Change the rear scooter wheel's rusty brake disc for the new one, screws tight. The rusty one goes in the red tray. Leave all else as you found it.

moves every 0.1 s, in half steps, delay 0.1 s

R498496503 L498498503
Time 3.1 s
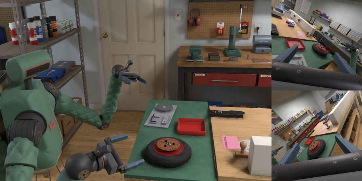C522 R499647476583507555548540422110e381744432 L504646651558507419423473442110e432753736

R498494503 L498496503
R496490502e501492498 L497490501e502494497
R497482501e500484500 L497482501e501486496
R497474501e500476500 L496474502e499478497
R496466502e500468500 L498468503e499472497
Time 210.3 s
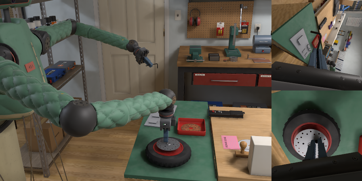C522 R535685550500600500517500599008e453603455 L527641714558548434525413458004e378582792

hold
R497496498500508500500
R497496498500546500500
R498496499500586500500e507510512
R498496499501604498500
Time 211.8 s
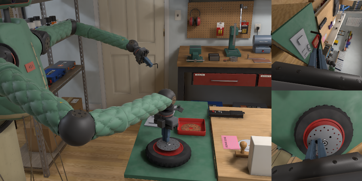C522 R534685550500600500563500423008e451612455 L527641714558548434525413458004e378582792

R498496499501610498500
R498496499500608500500
R498496499500610500500
R498496499501610498500
R498496499501610498500e504518512
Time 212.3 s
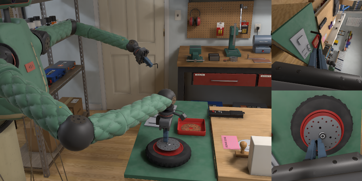C522 R534685550500600500466500406008e450616456 L527641714558548434525413458004e378582792

R498496499500610500500
R498496499500608500500
R498496499503608499500
R498498499503608499500
R498498499500608500500
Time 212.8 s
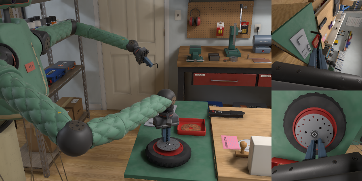C522 R535685549500600501401500490009e448623456 L527641714558548434525413458004e378582792

R497498501500604500500
R499498502500562500500
R498498499500522500500
R498498499501504498500
hold
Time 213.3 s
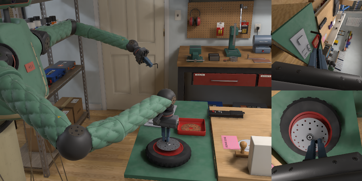C522 R534684550500600500408500539008e447627457 L527641714558548434525413458004e378582792

R498498499500500500510
R498498499500500500507
hold
hold
R497496498
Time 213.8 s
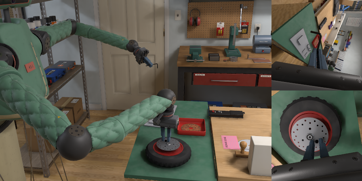C522 R535685550500600500408500539015e447627457 L527641714558548434525413458004e378582792

R497488498
R497478501500496500500
R500468514500484500500e521482516
R501462532500470500500
R505462558500462500500
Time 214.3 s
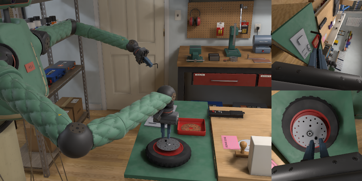C522 R535679553500600500404500527015e450623459 L526641714558548434525413458004e378582792

R506468581500460500500
R507478594500462500500
R507486598501462498500
R507492598501462498500
R507496598500462500500
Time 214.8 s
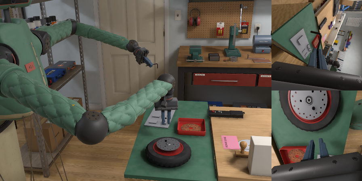C522 R537674578500600500400500491015e462621476 L527641714558548434525413458004e378582792

R507500601500462500500
R507506598501462498500
R507510598501462498500
R506514595500462500500
R505520597500462500500
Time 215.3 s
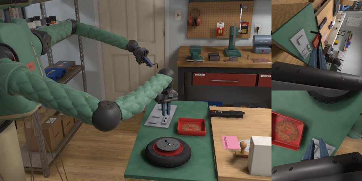C522 R540677606500600500411500455015e471621499 L527641714558548434525413458004e378582792

R506528593501462498500
R506534585501462498500
R504538570501462498500
R502542552501462498500
R500540533501462498500
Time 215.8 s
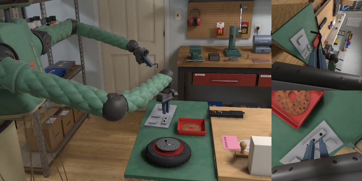C522 R542686627500600500430500429015e475623516 L527641714558548434525413458004e378581792

R499532516500462500500
R499522504500466500500
R498510499501480498500
hold
hold
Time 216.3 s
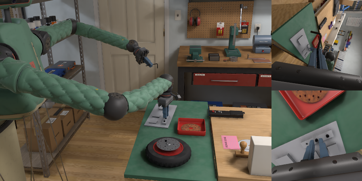C522 R542694630500600500452500412015e475625522 L527641714558548434525413458004e378581792

R498496499500500500500
hold
hold
R498502499 L483492503
R498506499
R498508499
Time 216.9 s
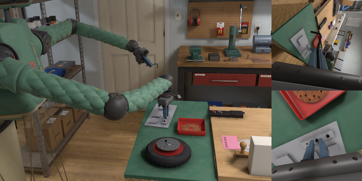C522 R542694631500600500452500412015e475625523 L526641714558548434525413458004e378581792

R498508499
hold
R496500499
R497498498500500500485
hold
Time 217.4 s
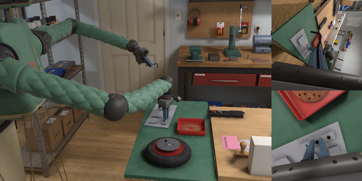C522 R542696631500600500452500412015e475626523 L526641714558548434525413458004e379580792

hold
hold
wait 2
R498488499
R498478499
R497466498
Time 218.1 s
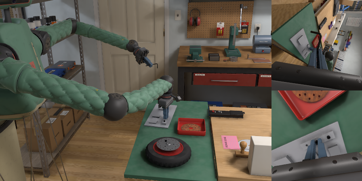C522 R542695631500600500452500412009e475625523 L526641714558548434525413458004e379580792

R495456497500498500500
R497446486500484500500
R495442471500468500500
R492442444500462500500
R489448423499462502500 L483492503
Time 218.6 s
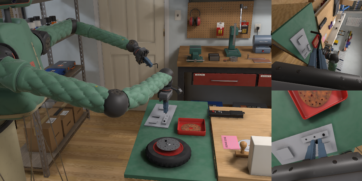C522 R542683626500600500467500406009e476619518 L527641714558548434525413458004e379580792

R489458409499462502500
R488464403500460500500
R486476405502462501500
R488480403499462502500
R489484401499462502500
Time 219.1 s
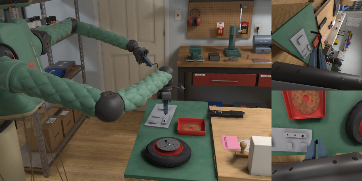C522 R539674602500600500503500400009e473612496 L526640714558548434525413458004e379580792

R487486400500462500500
R486490402500462500500
R486492397500462500500
R487498400500462500500
R489500401500462500500
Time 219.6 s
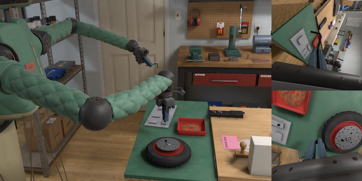C522 R536671575500600500538500408009e464608473 L526640714558548434525413458004e379580792

R487504400499462502500e465488444
R488508403499462502500
R489512409500462500500
R488516417500462500500
R491520434500462500500
